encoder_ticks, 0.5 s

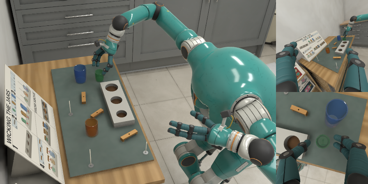R joints 27 101 21 120 -88 73 -64, 504 -356 81, 45 12 -89, 26 -96 0, 61, tips 0 -40 146, 12 39 146, -12 39 146. L joints 5 71 74 129 -46 53 -129, 386 295 312, 61 -79 -7, -76 -56 -33, 126, tips 0 75 145, 12 -74 147, -12 -74 147. Torso joints 305. Camera 783 960 1040, -26 -73 -64, -95 31 4
2353,3193,2285,3410,1049,2881,1319,61,0,-40,146,12,39,146,-12,39,146,2103,2855,2885,3512,1520,2652,580,126,0,75,145,12,-74,147,-12,-74,147,305

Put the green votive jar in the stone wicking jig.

2334,3177,2247,3428,1004,2839,1330,45,0,-30,146,12,30,146,-12,30,146,2103,2855,2885,3512,1520,2652,580,126,0,75,145,12,-74,147,-12,-74,147,305
